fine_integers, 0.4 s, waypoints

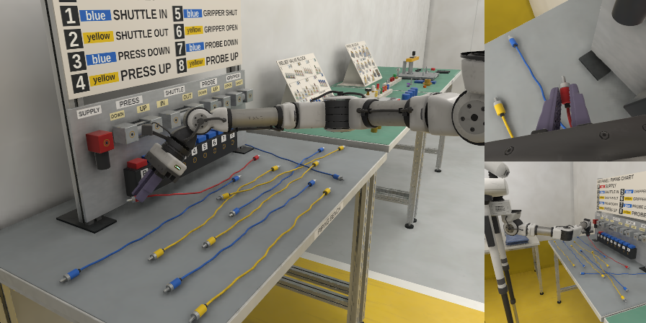R 925 242 92, 37 61 -70, 90 -43 9, 14. Base. Camera 231 880 488, 50 -80 -33, -85 -53 -3
92492,24171,9222,-22001,-14402,-9871,1359,0,0,0

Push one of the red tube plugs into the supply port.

92264,25247,16517,-26055,-8631,-11020,0,0,-1,0
